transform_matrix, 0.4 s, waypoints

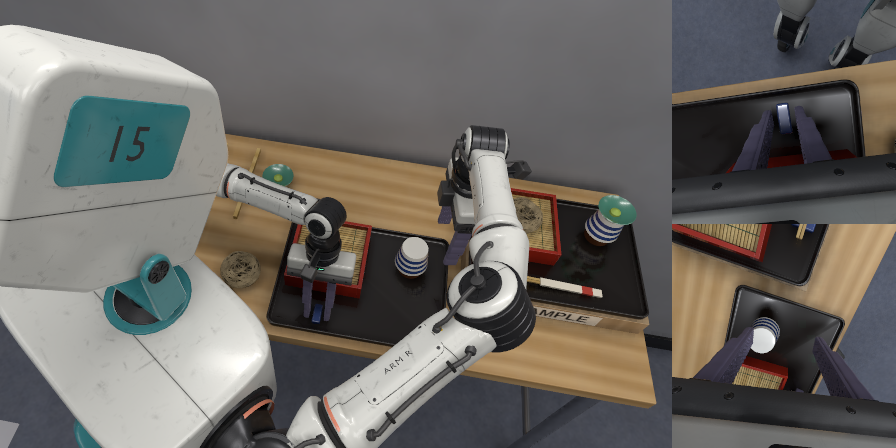R 582 -146 1020, 0 0 -100, -73 -68 0, 86. L 355 -13 843, -22 -15 -97, -55 84 0, 32. Base. Camera -6 -346 1866, 44 37 -82, 68 -73 4
right matrix: 0.680 -0.734 -0.003 0.582 -0.734 -0.680 0.001 -0.146 -0.003 0.002 -1.000 1.020; gripper: 0.086
left matrix: -0.808 -0.547 -0.218 0.355 -0.527 0.837 -0.145 -0.013 0.262 -0.002 -0.965 0.843; gripper: 0.032
base: 0.000 0.000 0.000

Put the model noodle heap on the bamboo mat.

right matrix: 0.677 -0.736 -0.002 0.582 -0.736 -0.677 0.015 -0.146 -0.012 -0.008 -1.000 1.020
left matrix: -0.803 -0.556 -0.216 0.355 -0.538 0.831 -0.140 -0.013 0.257 0.004 -0.966 0.859
